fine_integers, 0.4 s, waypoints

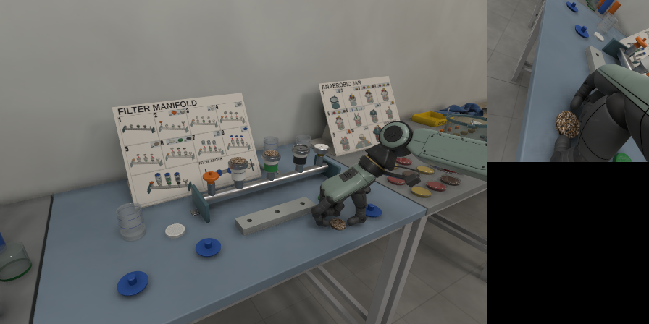R 441 2 2, 0 1 -100, 77 64 0, 30, tips 22 22 130, 22 91 131, 8 52 89, -13 48 80. Camera 293 628 473, 53 -73 -43, -81 -58 0
44136,225,165,-13239,-28429,-62,3031,2168,2200,12990,2176,9054,13104,787,5227,8938,-1330,4812,7951

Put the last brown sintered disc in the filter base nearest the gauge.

44130,225,276,-13247,-28439,-53,2249,2268,2700,12890,2238,8431,13065,789,5242,8899,-1330,4813,7874
